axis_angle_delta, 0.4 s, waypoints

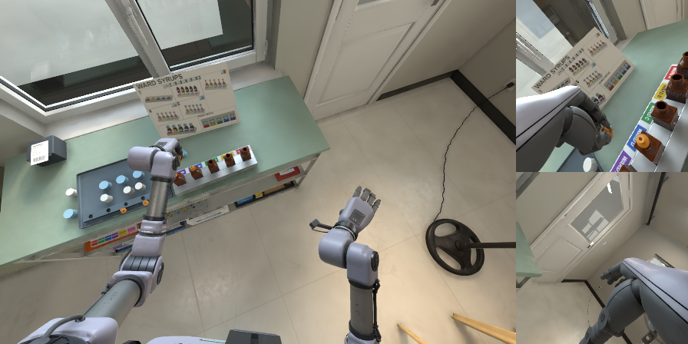R 390 -304 244, 37 -38 -85, 75 -42 51, 96, tips 15 -12 123, 26 105 124, 5 106 125, -16 106 122, -40 102 103. L 535 368 180, 0 0 -100, -100 -8 0, 5, tips 15 -36 124, 21 -55 126, 5 -56 124, -12 -43 55, -28 -40 50. Base. Camera 216 6 916, 36 4 -93, 10 -99 0

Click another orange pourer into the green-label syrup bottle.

right position: 0.0 0.0 0.0; rotation: -0.88 -0.34 -0.33 0.1; thumb: 0.0 0.0 0.0
left position: 0.0 0.0 0.0; rotation: -0.65 -0.76 -0.06 0.1; gripper: 0.0; thumb: 0.2 -1.2 -0.4; index: -0.1 1.1 -0.4; middle: 0.0 0.3 -0.2; ring: 0.0 0.1 0.1; little: 0.0 0.0 0.0
base: -3.3 -1.3 -7.7
